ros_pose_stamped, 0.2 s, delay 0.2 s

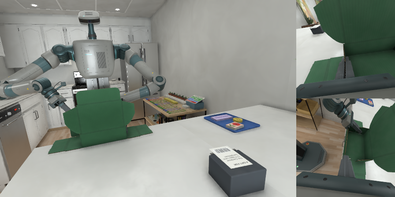R 483 -167 1042, 17 57 -81, 99 -6 16, 0. L 607 86 959, 86 -4 -50, -5 -100 0, 2. Base. Camera 1424 -58 1325, -92 33 -22, 35 93 -6
right_pose: {position: {x: 0.4833, y: -0.1667, z: 1.0417}, orientation: {x: -0.674, y: -0.670, z: -0.272, w: 0.150}}
right_gripper: {position: 0.0000}
left_pose: {position: {x: 0.6070, y: 0.0861, z: 0.9592}, orientation: {x: 0.866, y: -0.022, z: 0.499, w: 0.011}}
left_gripper: {position: 0.0024}
base: {forward: 0.0000, left: 0.0000, turn_left: 0.000}

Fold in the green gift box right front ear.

right_pose: {position: {x: 0.4547, y: -0.1780, z: 1.0422}, orientation: {x: -0.684, y: -0.664, z: -0.237, w: 0.187}}
left_pose: {position: {x: 0.6072, y: 0.0861, z: 0.9590}, orientation: {x: 0.866, y: -0.020, z: 0.499, w: 0.013}}
left_gripper: {position: 0.0000}
